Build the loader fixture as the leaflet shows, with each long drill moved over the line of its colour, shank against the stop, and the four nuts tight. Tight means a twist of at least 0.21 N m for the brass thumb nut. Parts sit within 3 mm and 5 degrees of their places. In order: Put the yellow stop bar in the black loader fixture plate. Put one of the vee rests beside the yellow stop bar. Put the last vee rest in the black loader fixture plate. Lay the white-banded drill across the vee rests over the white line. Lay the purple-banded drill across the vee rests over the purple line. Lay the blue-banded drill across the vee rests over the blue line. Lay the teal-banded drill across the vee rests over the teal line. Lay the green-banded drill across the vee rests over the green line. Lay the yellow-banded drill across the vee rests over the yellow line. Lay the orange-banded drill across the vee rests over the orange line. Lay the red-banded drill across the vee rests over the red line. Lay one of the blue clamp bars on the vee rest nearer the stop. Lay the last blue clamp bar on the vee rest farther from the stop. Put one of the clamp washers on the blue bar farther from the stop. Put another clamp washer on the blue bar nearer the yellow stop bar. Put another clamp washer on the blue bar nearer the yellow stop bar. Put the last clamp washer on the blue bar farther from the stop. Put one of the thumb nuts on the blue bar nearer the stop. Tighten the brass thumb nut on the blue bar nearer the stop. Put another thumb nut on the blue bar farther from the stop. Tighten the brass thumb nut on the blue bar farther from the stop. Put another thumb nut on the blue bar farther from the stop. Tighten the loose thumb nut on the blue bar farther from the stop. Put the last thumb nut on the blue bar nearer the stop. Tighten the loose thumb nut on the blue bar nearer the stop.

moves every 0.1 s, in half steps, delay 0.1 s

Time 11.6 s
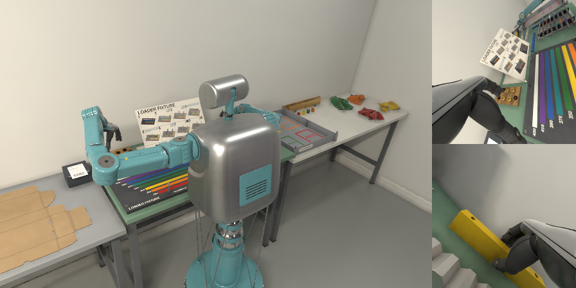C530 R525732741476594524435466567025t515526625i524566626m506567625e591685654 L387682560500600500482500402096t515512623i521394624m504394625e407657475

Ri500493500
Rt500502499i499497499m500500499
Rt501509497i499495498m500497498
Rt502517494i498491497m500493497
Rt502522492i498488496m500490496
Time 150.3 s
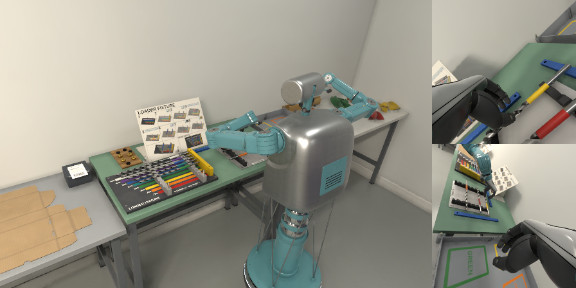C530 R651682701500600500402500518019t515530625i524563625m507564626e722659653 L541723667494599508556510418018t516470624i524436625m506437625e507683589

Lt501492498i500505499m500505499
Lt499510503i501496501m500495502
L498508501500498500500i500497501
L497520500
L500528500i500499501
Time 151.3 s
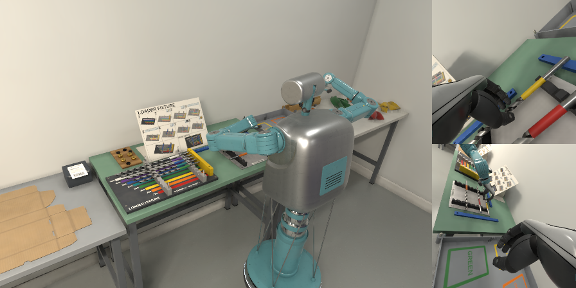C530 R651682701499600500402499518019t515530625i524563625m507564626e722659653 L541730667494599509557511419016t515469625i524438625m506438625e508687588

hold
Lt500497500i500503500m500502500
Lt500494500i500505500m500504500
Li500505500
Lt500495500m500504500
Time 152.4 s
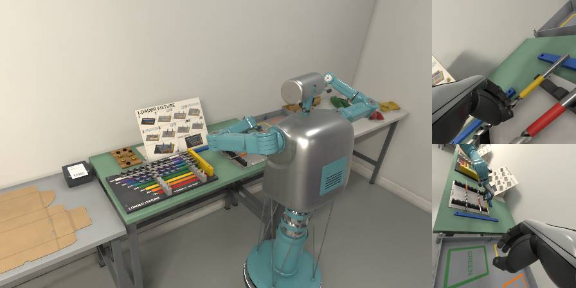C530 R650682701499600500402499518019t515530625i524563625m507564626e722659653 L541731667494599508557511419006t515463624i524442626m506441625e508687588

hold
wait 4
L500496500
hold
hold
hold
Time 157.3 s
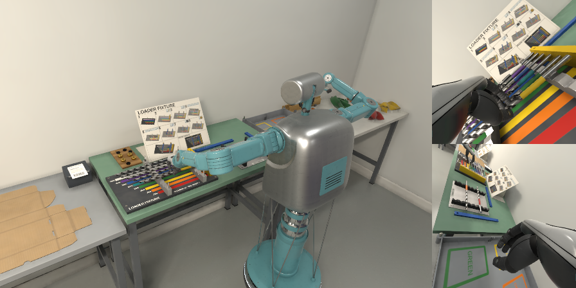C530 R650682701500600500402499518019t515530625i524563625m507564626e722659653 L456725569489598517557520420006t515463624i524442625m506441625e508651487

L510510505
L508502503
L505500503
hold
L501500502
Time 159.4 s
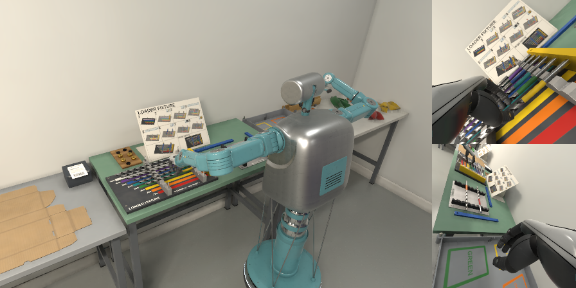C530 R650682701500600500402499518019t515530625i524563625m507564626e722659653 L458724571489598517555521419014t515466625i523439626m506436626e509652487

L541478526499536498500e498488504
L543484529499540498500
L545486530500542500500m501500500
L547488530500542500500
L546490532500540500500
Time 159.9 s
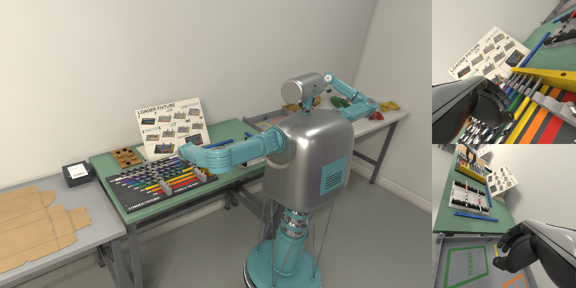C530 R650682701499600500402499518019t515530625i524563625m507564626e722659653 L469718578495598519526519405013t515467625i523439626m506439626e508650487

L545492530499540498500
L545494530499540498500
L545498530499540498500
L545500530498540501500
L545500530498540501500
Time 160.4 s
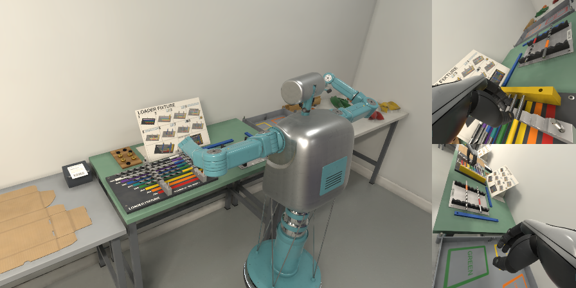C530 R651682701500600500402499518019t515530625i524563625m507564626e722659653 L481717586502598518491518402014t515467625i523439626m507439626e505655491

L545500530499540498500t500501500
L545500530499540498500
L545500530500540500500
L545500530498540501500
L545500530498540501500
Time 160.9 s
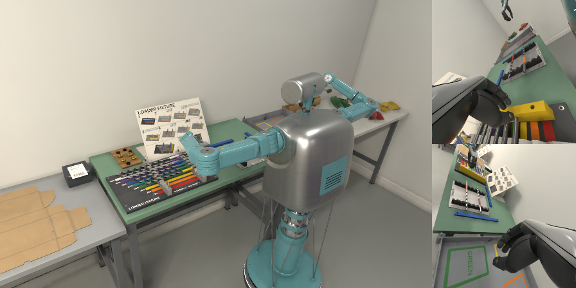C530 R650682701500600500402499518019t515530625i524563625m507564626e722659653 L493717593508598516456517412014t515468625i523439626m507439626e498659499

L545500530498540501500
L545500530499540498500
L545500530499540498500
L545500530498540501500
L547500530498540501500
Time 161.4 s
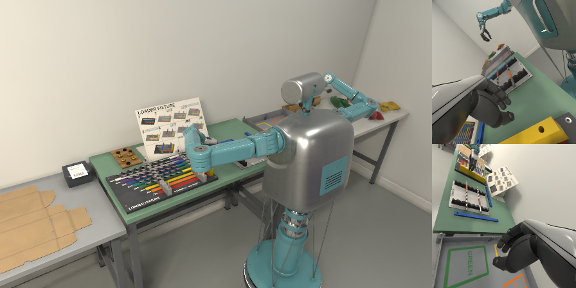C530 R650682701500600500402500518019t515530625i524563625m507564626e722659653 L505717601512599511428516433014t515468625i523439626m507439626e491665511

L547500530498540501500
L545500530500540500500e484510567
L545500530500540500500
L545500530500538503500
L547500530500540503500
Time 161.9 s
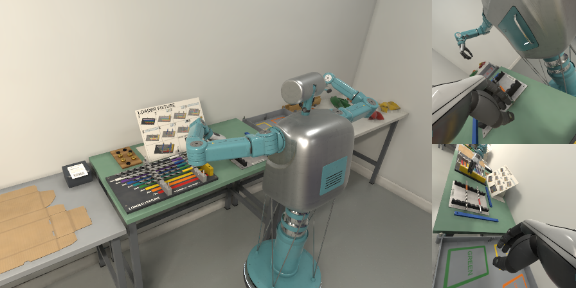C530 R650682701500600500402500518019t515530625i524563625m507564626e722659653 L517717609514599505408515463014t515468625i523439626m507439626e487669528

L546500532500540500500
L546500532500540500500
L546500529498540501500
L546500529500540503500i500499500m500499500
L547500530501538502500e513502579
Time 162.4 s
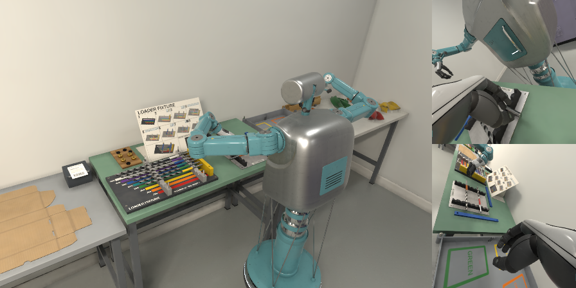C530 R650682701500600500402500518019t515530625i524563625m507564626e722659653 L529717616514599500401514498015t515468625i523439626m507439626e487672549

L547500530501538502500e518500579
L546500532500540500500e524504580
L547502530500540500500e530502580
L547506530501540502500
L546506529501540502500
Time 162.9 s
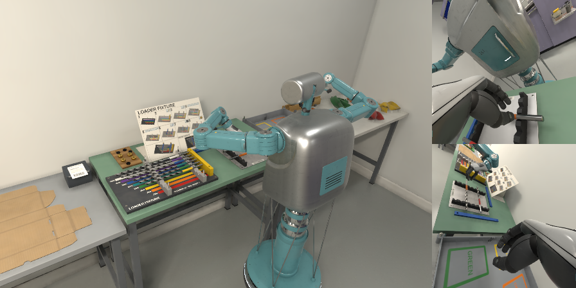C530 R650682701500600500402500518019t515530625i524563625m507564626e722659653 L541717624512599495407513533015t515468625i523438626m507438626e492673569

L546510529501540502500
L547510530501540502500
L547512530501540502500
L546514529501538502500
L546518529501538502500
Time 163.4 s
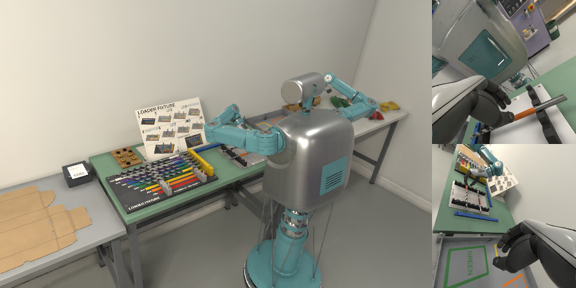C530 R651682701500600500402500518019t515530625i524563625m507564626e722659653 L553720632509599492425512565015t515468625i523438626m507438626e504674589

L542518527501536502500
L535514522501530502500e551494543
L522508513501518502500
L510502505501508502500
hold
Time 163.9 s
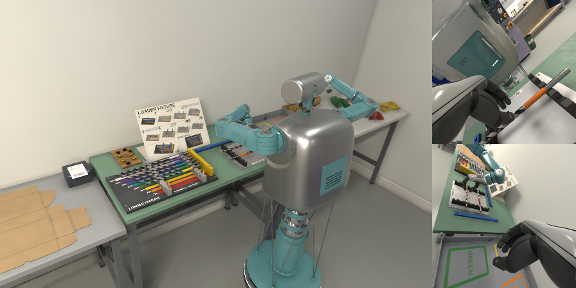C530 R651682701500600500402500518019t515530625i524563625m507564626e722659653 L562723637506599491443511582015t515468625i523438626m507438626e518674601

hold
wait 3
L498502501
hold
hold
hold
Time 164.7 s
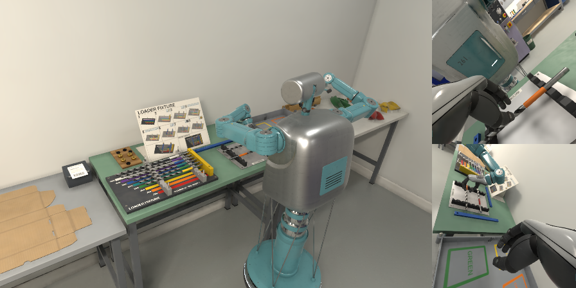C530 R651682701499600500402499518019t515530625i524563625m507564626e722659653 L562723637506599491443510582015t515468625i523438626m507438626e518674602

L498512501
L497524503
L498528501
L500524500
L500520500
L500516500
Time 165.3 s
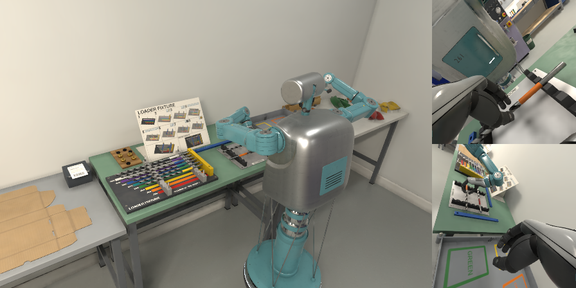C530 R651682701499600500402499518019t515530625i524563625m507564626e722659653 L561728638506599491443510582015t515468625i523438626m507438626e519677602

L500510500
hold
hold
Lt501496500i500504500m500504500
Lt501494500i500506500m500506500
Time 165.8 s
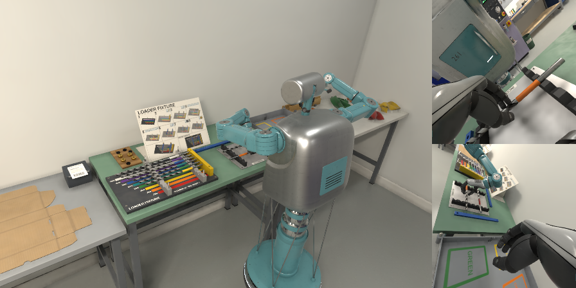C530 R651682701499600500402499518019t515530625i524563625m507564626e722659653 L561731638506599491443510582015t515468625i523438626m507438626e519678601

Li500507500
Li500502499m500501499
Lt501492497i499505498m499504498
Lt501485494i499508497m499508496
Lt502480492i498511496m499511495
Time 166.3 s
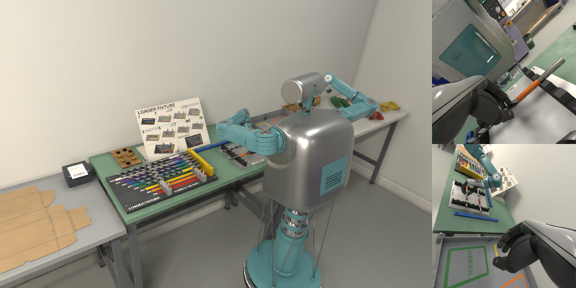C530 R651682701499600500402499518019t515530625i524563625m507564626e722659653 L561731638506599491443510582008t515464625i524441626m507441626e519678601

hold
Li498511496
Li498511496
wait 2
L500480500
L497460500499498498500
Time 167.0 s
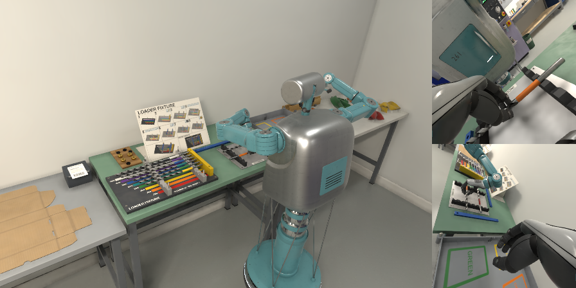C530 R650682701499600500402499518019t515530625i524563625m507564626e722659653 L561731637506599491443510582006t515463624i524442626m507442625e519678601

L487442491499486498500
L473434481500476500500e447470466
L461432473500468500500e435468453
L458434470499464498500e435472443
L457442469497460497500e438478437
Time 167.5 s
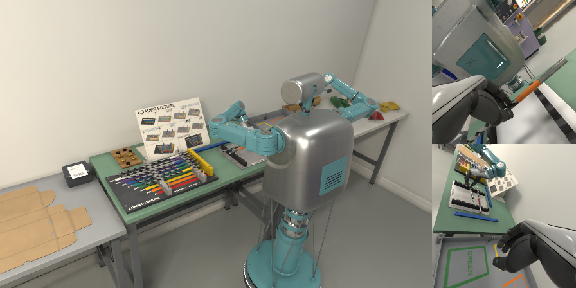C530 R650682701499600500402499518019t515530625i524563625m507564626e722659653 L555715633507599492429511570006t515463624i524443626m507442625e510672596

L456448467499460498500e442480433
L456458467499462498500e448484431
L456466467499462498500e454488429
L457476469499462498500e459492425
L457482469499462498500e464494425
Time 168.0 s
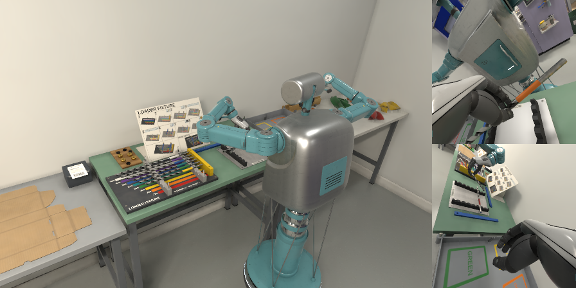C530 R650682701499600500402499518019t515530625i524563625m507564626e722659653 L544704625511599495410512541006t515463624i524443626m507442625e495667578

L456488467499462498500e468496420
L456492467499462498500e472498419
L456496467500462497500e478498416
L457498469500462497500e483496419
L458498467499462498500
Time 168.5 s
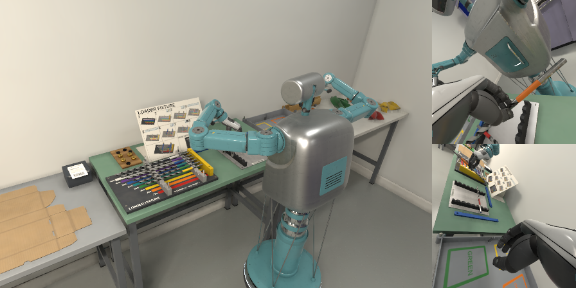C530 R650682701499600500402499518019t515530625i524563625m507564626e722659653 L533702617514599499401514507006t515463624i524443626m507442625e487666557

L457500466499462498500
L456498467499460498500
L456498467500460497500
L458498467502462499500
L458500467500462500500
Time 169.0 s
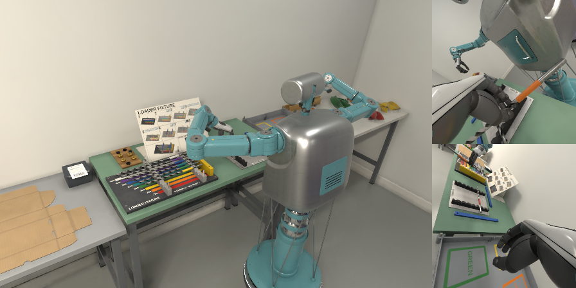C530 R650682701499600500402499518019t515530625i524563625m507564626e722659653 L522702608515599504405515472006t515463624i524443626m507442625e486665535

L457500469500462500500
L456498467502462499500
L457498466502462499500
L458498467500462500500
L457500469500462500500
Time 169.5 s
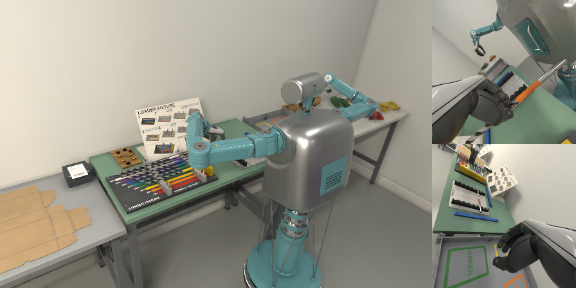C530 R650682701499600500402499518019t515530625i524563625m507564626e722659653 L510702600513599510420516442006t515463624i524443626m507442625e490663516

L457500469502460499500
L458498467502460499500
L458498467502462499500
L458498467500462500500
L458500467500462500500
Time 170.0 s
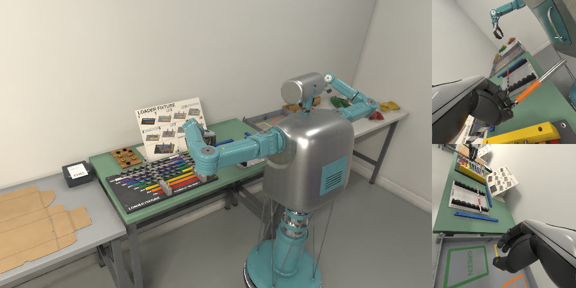C530 R651682701499600500402499518019t515530625i524563625m507564626e722659653 L499702592509598515446517418006t515463624i524443626m507442625e497659500

L458498467502462499500
L458498467502462499500e536492456
L458500467500460500500
L457500469501460502500
L458502467501462502500
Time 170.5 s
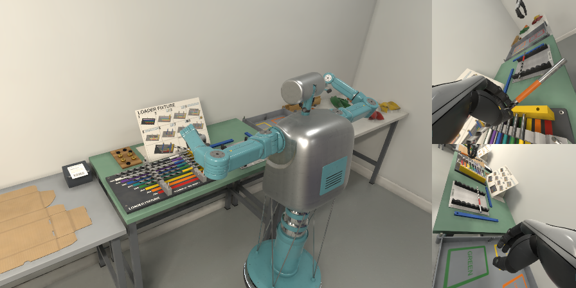C530 R650682701499600500402499518019t515530625i524563625m507564626e722659652 L488702584504598518478518404006t515463624i524443626m507442625e506656489

L458504467503462500500
L458508467502462499500
L458512467500462500500
L458516470501460502500
L458522470501460502500
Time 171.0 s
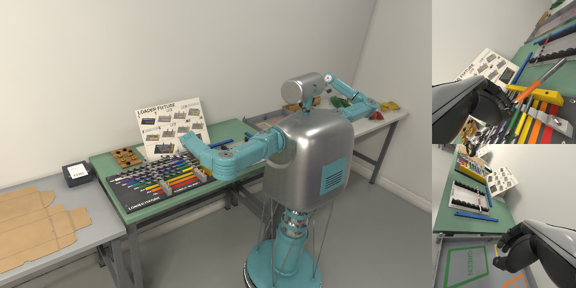C530 R650682701499600500402499518019t515530625i524563625m507564626e722659652 L476704575498598519512519403006t515463624i524443626m507442625e514652482

L460528469501462502500
L458532467501462502500
L458536467501462502500
L461538470500464500500e498478507
L469532476500470500500
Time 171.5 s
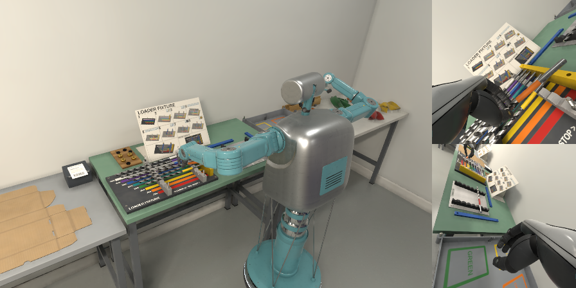C530 R650682701499600500402499518019t515530625i524563625m507564626e722659652 L465713567490598518544521413006t515463624i524443626m507442625e517646481

L477522483501478502500
L488510489501488502500
hold
hold
hold
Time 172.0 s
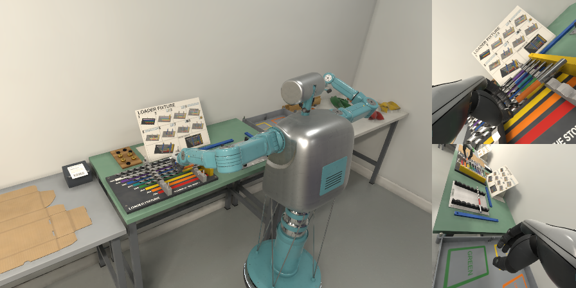C530 R650682701499600500402499518019t515530625i524563625m507564626e722659653 L461717564488598518556522420006t515463624i524443626m507442625e516645482

L503520503500498500500
L505540506500496500500
L505544509
L505538506
L507530505
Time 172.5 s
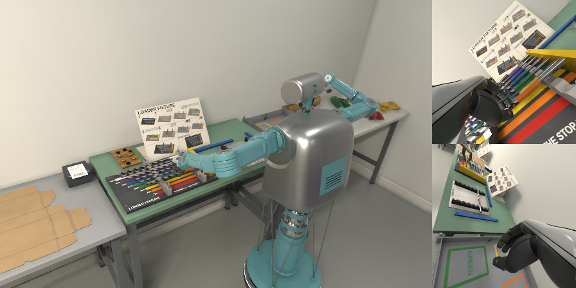C530 R650682701500600500402499518019t515530625i524563625m507564626e722659653 L462724565487598517557522421006t515463624i524443626m507442625e515649482

L507520505
L508510506t503481493i497511496
L508502506
hold
L501502502
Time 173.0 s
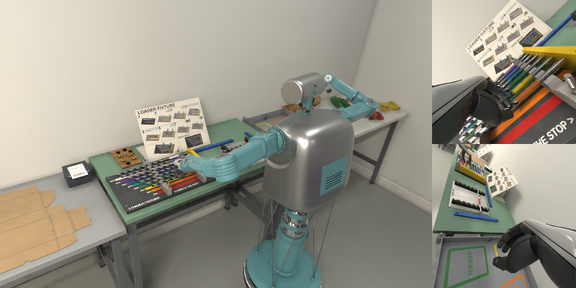C530 R651682701499600500402499518019t515530625i524563625m507564626e722659653 L464728566487598517557522421006t515463624i523443626m507442625e514654482

hold
hold
L500498500500500500500
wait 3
L500502500t502488496i499507498m500505498
Lt500498500i500501500m500501500
L500502500499498498500t500501500i500499500m500499500
Lt500501500i500499500m500498500
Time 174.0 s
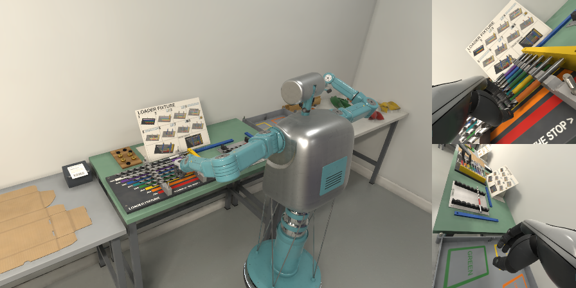C530 R651682701499600500402499518019t515530625i524563625m507564626e722659653 L464728566487598518557522421007t515464624i523442626m507442626e514654482

Lt500502499i500498499m500498499
Lt500502500i500497500m500497500
Lt500502500m500497500
Lm500496500
hold
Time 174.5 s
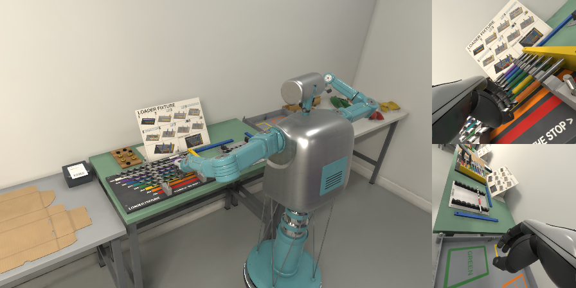C530 R651682701499600500402499518019t515530625i524563625m507564626e722659653 L464728566487598517558521421012t515467624i523439626m507440625e514654482

Lm500496501
L498494501
L498472501m500496502
L506454510
L523448530m500501500
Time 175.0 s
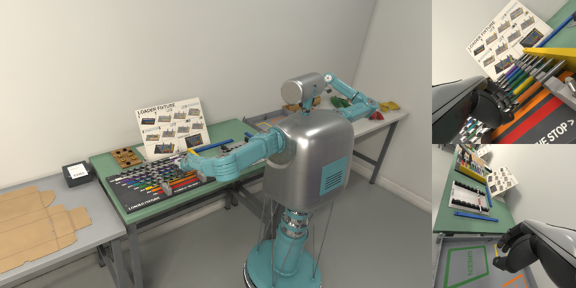C530 R650682701500600500402499518019t515530625i524563625m507564626e722659653 L464726566487598517558521421015t515467624i523438626m507437625e514653482

L543458553499502498500m500502500
L557476572497502497500
L566492586
L570498590497500500500
L570500590
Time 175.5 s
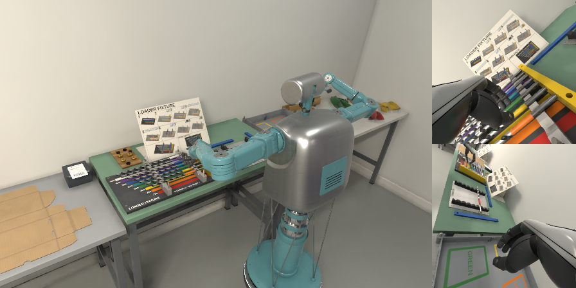C530 R651682701500600500402499518019t515530625i524563625m507564626e722659653 L475717581489598516557519420014t515468624i523438626m507438626e510655485

L572500589499500498500
L572500589497500497500
L573500588
L575500586499502498500
L576500582499502498500e457524627
